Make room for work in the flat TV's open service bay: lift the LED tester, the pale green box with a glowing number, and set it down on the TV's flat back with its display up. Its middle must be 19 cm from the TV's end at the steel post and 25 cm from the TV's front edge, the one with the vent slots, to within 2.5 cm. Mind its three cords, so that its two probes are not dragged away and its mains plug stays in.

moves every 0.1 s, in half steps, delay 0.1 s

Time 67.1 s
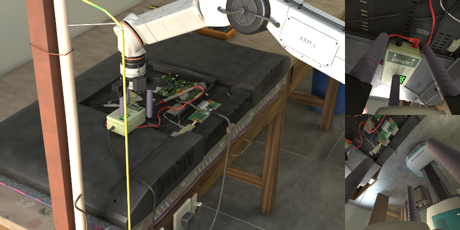C531 R548649616500600500552500585116e638546598 L474712596497600502600503494075e548608539

L504486500500500500490
L502474498
L502462496
L504456496
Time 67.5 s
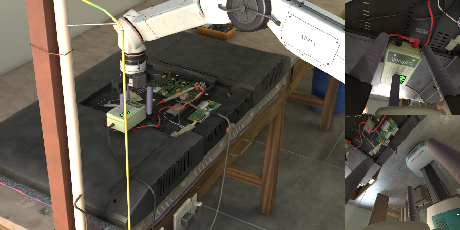C531 R548649616500600500552500585116e638546598 L474708596497600502600503494075e548605538

L502460498
L504472498
hold
L502494498
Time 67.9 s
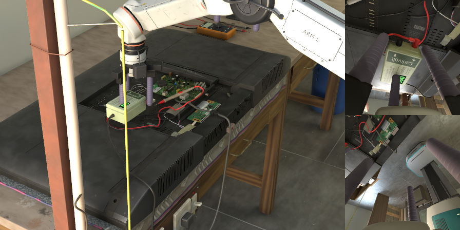C531 R548649616500600500552500585116e638546598 L474702596497600502600503494075e549602538

hold
hold
L493496489500498502500
L480496476500494502500
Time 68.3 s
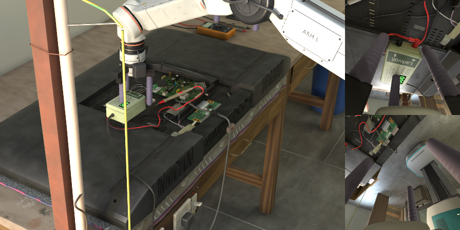C531 R548649616500600500552500585116e638546598 L474702596497600502600503495075e549602538

L464496461500492500500
L455498450500492500500
L449500447500492500500
L449504447500492500500
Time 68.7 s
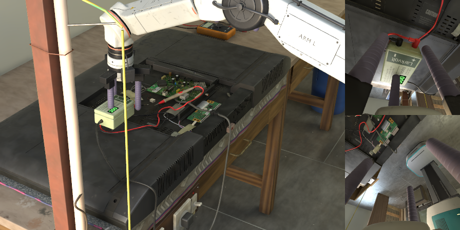C531 R548649616500600500552500585116e638546598 L464702586497600502600503501075e543605532

L451514450500492502500
L458524456500494502500
L475530472
L493530487
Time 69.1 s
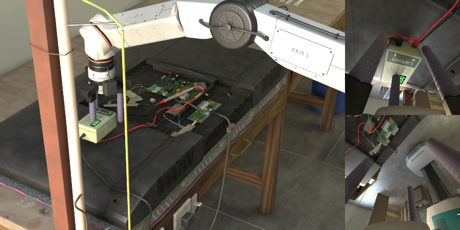C531 R548649616500600500552500585116e638546598 L454708577497600502600502505075e537614527

L502524496
L504514498
L506506497
L506500497500498500500
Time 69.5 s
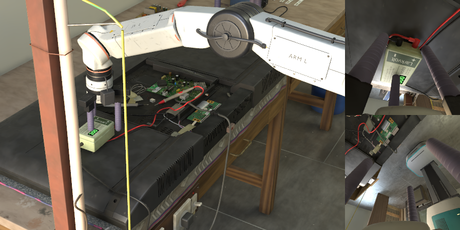C531 R548649616500600500552500585116e638546598 L454712577497600502600503505075e537616528

hold
hold
L506500497500500500540
hold
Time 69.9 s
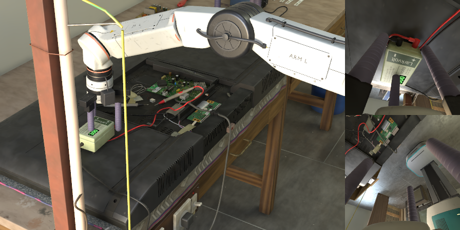C531 R548649616500600500552500585116e638546598 L454712577496600502600503506075e537616528

hold
hold
hold
L504496500
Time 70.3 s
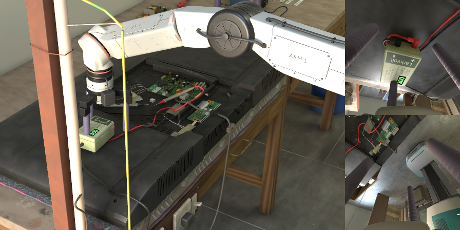C531 R548649616500600500552500585116e638546598 L454712577497600502600503506116e537616528

hold
L504486498
L506470497
L508444495
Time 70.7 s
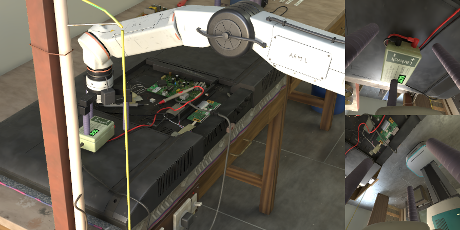C531 R548649616500600500552500585116e638546598 L454709577497600502600503506116e537614527

L511422493
L519408486
L530408477e524420496
L539416468
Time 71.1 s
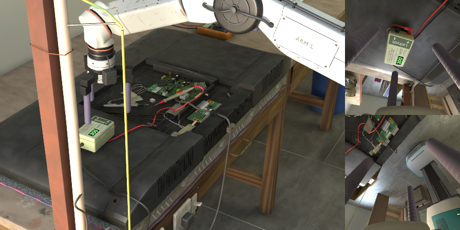C531 R548649616500600500552500585116e638546598 L457691574496600502600504506116e542596526

L547428461
L552440457
L556448450
L554456451
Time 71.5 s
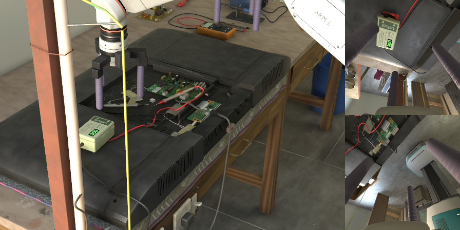C531 R548649616500600500552500585116e638546598 L468678565496600502600504506116e552575521

L543468462
L530482475
L515492487
hold
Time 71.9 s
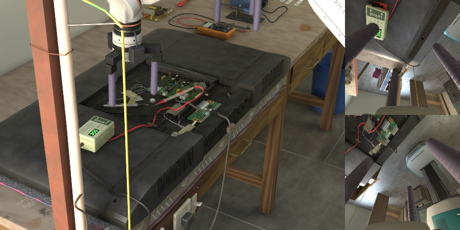C531 R548649616500600500552500585116e638546598 L474673559496600502600504506116e557567518

hold
hold
hold
hold
